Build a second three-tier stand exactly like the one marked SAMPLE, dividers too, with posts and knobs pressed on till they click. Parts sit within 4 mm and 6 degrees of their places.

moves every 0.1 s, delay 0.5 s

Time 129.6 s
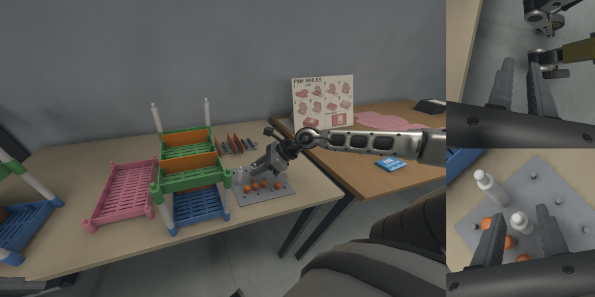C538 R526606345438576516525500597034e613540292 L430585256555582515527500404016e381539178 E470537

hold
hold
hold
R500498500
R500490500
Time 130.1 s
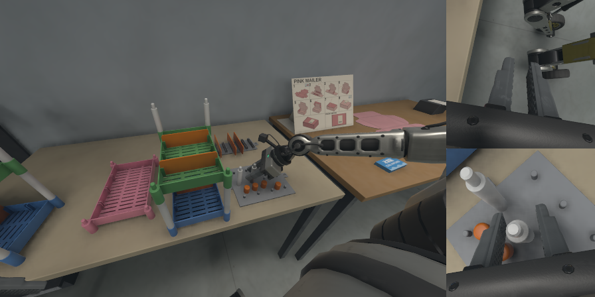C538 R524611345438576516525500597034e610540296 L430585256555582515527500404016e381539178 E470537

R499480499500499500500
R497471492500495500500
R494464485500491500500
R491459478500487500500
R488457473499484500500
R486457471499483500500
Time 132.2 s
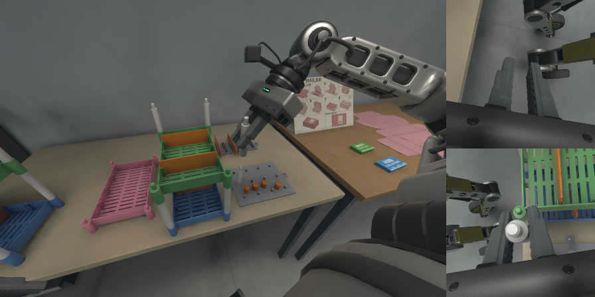C538 R507550311442577473457500590017e604530304 L430585256555582515527500404016e381539178 E470537

R485511490
R492512494
R498512498
R501512501
R501513500
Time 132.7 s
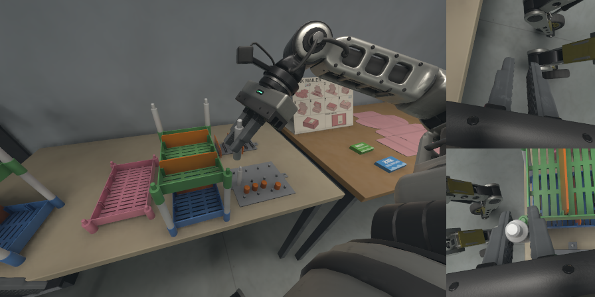C538 R503551308442577472457500590017e602529306 L430585256555582515527500404016e381539177 E470537

R500515500
R500516500
R500513500
hold
R500508500
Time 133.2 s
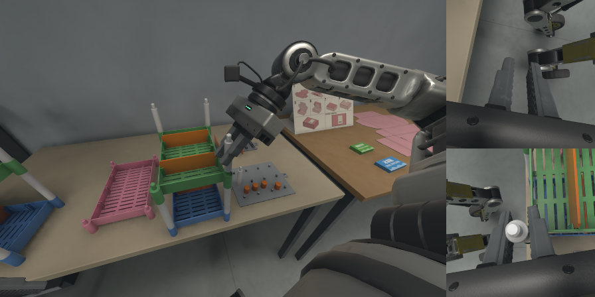C538 R499557305442576472457500590017e601529307 L430585256555582515527500404016e381539178 E470537

R500503500
R500499500
R500496500
R500495500
hold
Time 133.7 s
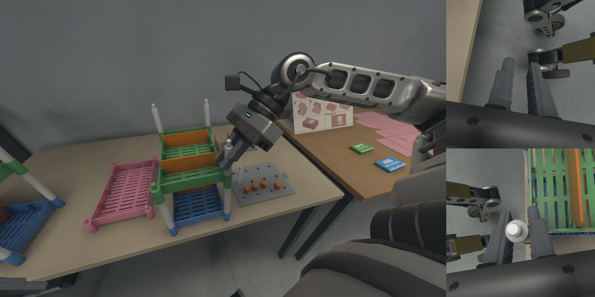C538 R499560306441576473457499590017e601530307 L430585256555582516527501404016e381539178 E470537

hold
hold
R500501500
R500503500501500500511
R500503500
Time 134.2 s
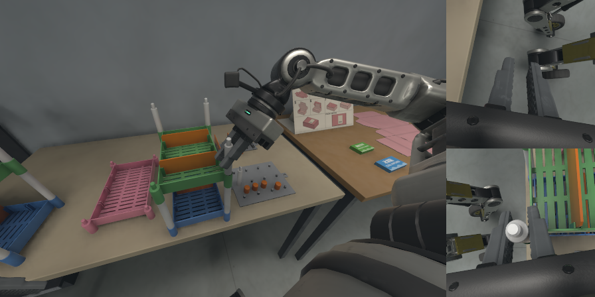C538 R499559305442577472457500590017e601530307 L430585256555582515527500404016e381539177 E470537

hold
hold
R502499500
R507493503
R513486506
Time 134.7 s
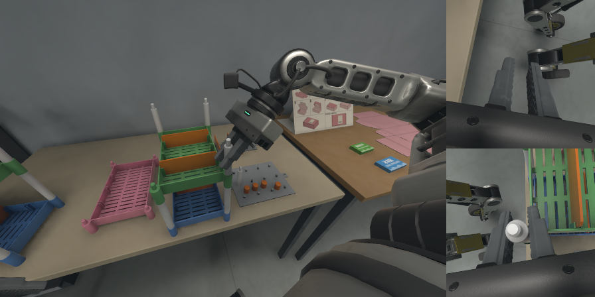C538 R499560305442577473457500590028e601530308 L430585256555582516527500404016e381539178 E470537

R519482510
R521484513499502500500
R517505519500507500500
R512528525500513500500
R510540527500516500500
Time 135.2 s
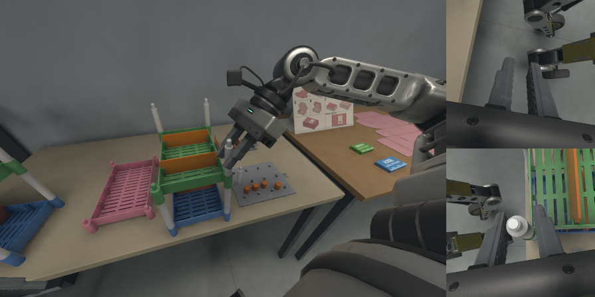C538 R501558306442577473457500590028e602530307 L430585256555582515527500404016e381539178 E470537

R510542527500516500506
R510541527500516500500
R511540529500516500500
R512539529501517500500
R513537528501517500500
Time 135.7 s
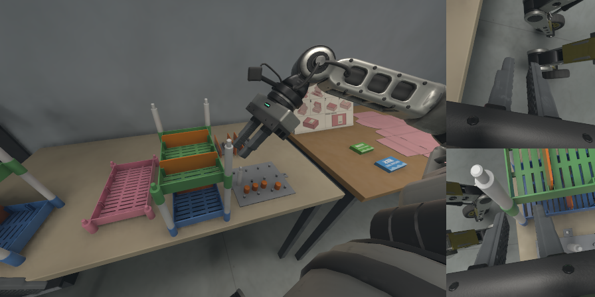C538 R510561317439576481470500595028e607534300 L430585256555582515527500404016e381539177 E470537

R511532525500514500500
R508528521500511499500
R504522514500508499500
R501515508500505500500
R499507503
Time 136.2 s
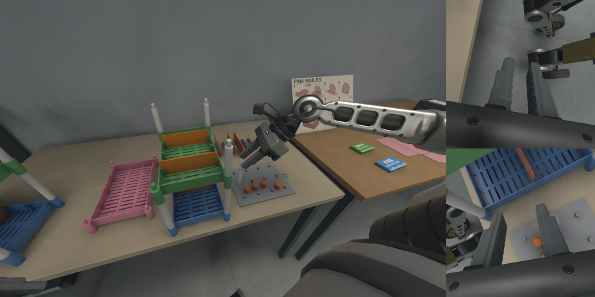C538 R516583332435576500501500600034e612538294 L430585256555582516527500404016e381539177 E470537

hold
R500500500
hold
R500501500
R495510501
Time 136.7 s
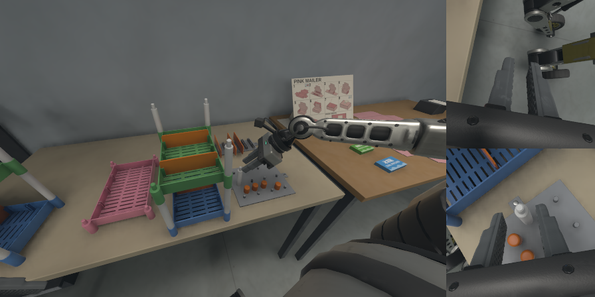C538 R518595340436577510516501599034e611539294 L430585256555582515527500404016e381539177 E470537

R490520501
R487526502
R487528502
R489524501
R492518501
R496510501
hold
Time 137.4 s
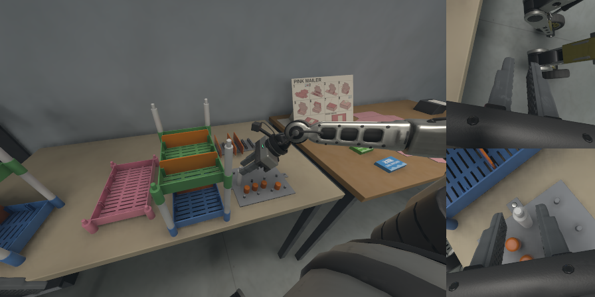C538 R516600341437577510516500599034e609539297 L430585256555582515527500404016e381539177 E470537

hold
R500499500500500500466
hold
hold
hold
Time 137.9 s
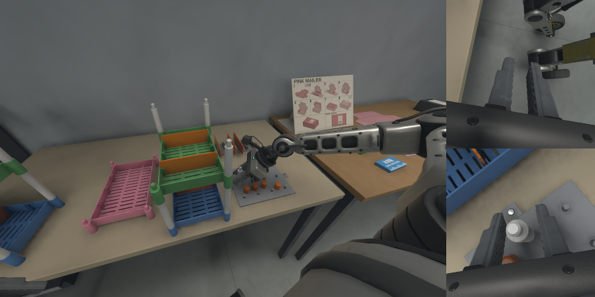C538 R511611341437577510516500599034e604540304 L430585256555582515527500404016e381539177 E470537

R500499500
R500491500
R499480499
R497469495500498500500
R495460491500495500500
R492455486500492500500
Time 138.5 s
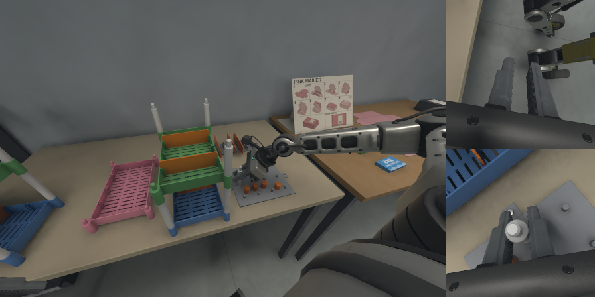C538 R511611342437577510516500599017e604540304 L430585256555582515527500404016e381539177 E470537

R490453482500490500500
R490452481500490500500
R491451482500491500500
R491450483500491500500
R491450483499491500500
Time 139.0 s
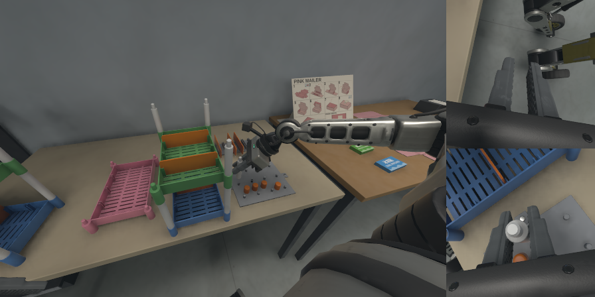C538 R509595339436577507512500599017e606538302 L430585256555582515527500404016e381539178 E470537

R489451483499491500500e490488511
R485455482500491500500e485484515
R474465479500490500500e479481520
R464477475500490501500
R457489474500490501500
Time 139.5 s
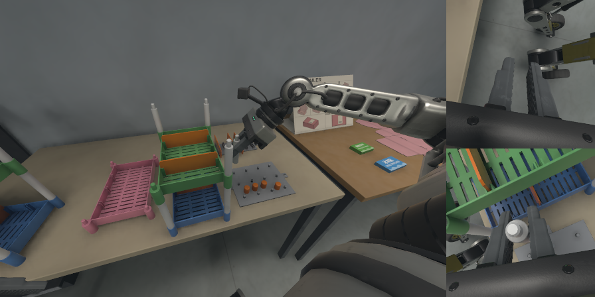C538 R505568329436577496494500600017e606536302 L430585256555582515527500404016e381539178 E470537

R455497474500490500500
R459501476499492500500
R465502479500495501500e470487514
R475502484500497501500
R484502488
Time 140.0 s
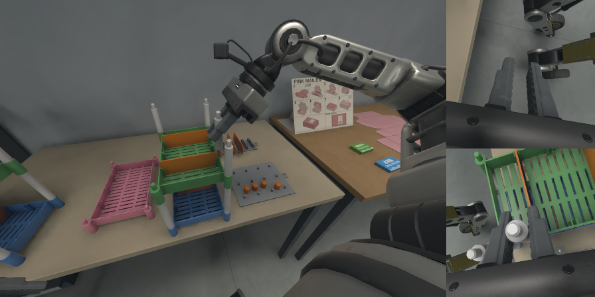C538 R491549317438577485476500597017e596527312 L430585256555582515527500404016e381539178 E470537

R492501494
hold
hold
hold
hold
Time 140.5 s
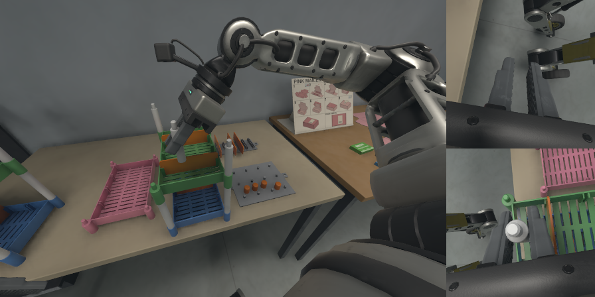C538 R473550305440577478465500594017e578519321 L430585256555582515527500404016e381539178 E470537

R492501493
R484502486
R479503482
R479505482
R482507485
R487509489
R493511494
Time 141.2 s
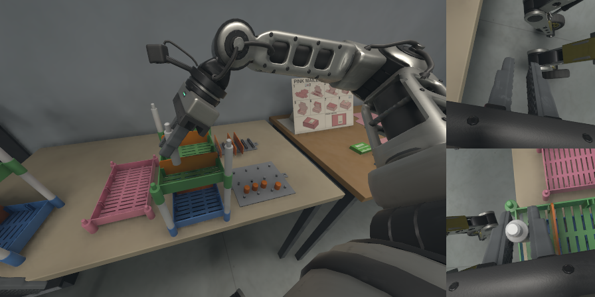C538 R470550303440577477465500594017e574518322 L429585256555582515527500404016e381539177 E470537

R498511498
R501511500
R501512500
R500518500e499503501
R500517501
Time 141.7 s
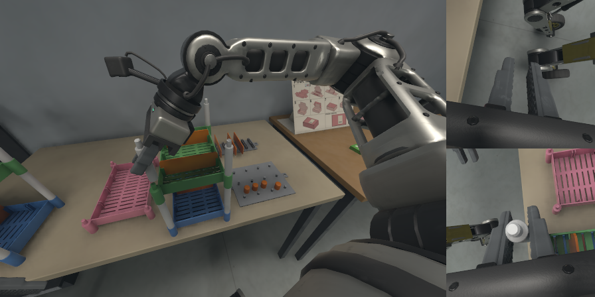C538 R460553295440577478465500594017e563516325 L430585256555582515527500404016e381539178 E470537

R500514500
R500513500
R500508500
R500503500
R500499500
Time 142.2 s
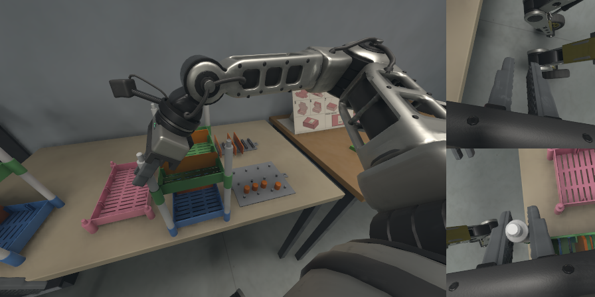C538 R460560294439576478465500594017e563517326 L430585256555582515527500404016e381539178 E470537

R500496500
R500495500
hold
hold
hold
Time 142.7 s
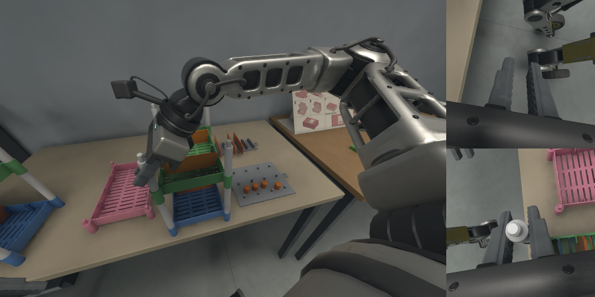C538 R460560294439576478465500594017e563517326 L430585256555582515527500404016e381539178 E470537

R500501500
R500504500501500500511
hold
hold
hold
R502499501
